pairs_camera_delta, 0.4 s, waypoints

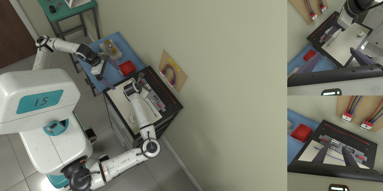R 7 -45 1194, 27 -6 96, 80 57 -19, 59. L -169 -106 1129, 50 45 74, -16 89 -43, 128. Base. Camera 1128, 8 -42 -90

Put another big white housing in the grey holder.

R: position x=-11 y=+28 z=-14 rotation rx=+1.6 ry=-10.8 rz=-22.9 grip=+3 | L: position x=+0 y=+0 z=+0 rotation rx=+0.1 ry=+0.0 rz=+0.0 | base forward=+0 left=+0 turn_left=+0.0
